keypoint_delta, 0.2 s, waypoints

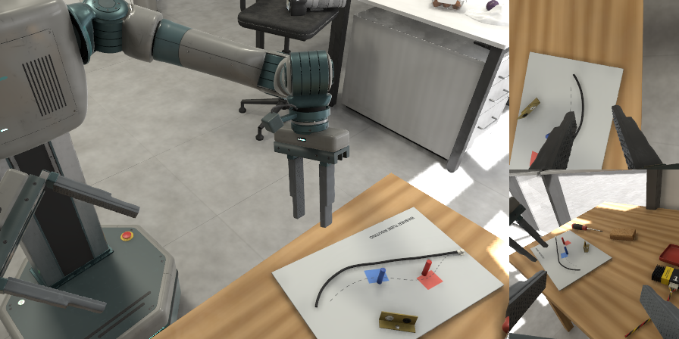R -195 471 372, 89 45 -2, -18 31 -94, 128. L 106 575 547, 7 94 -34, -73 28 62, 50. Camera 710, 0 65 76, 100 0 0

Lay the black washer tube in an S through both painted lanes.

R500500500500500500500500500 L511522466485495491493509514
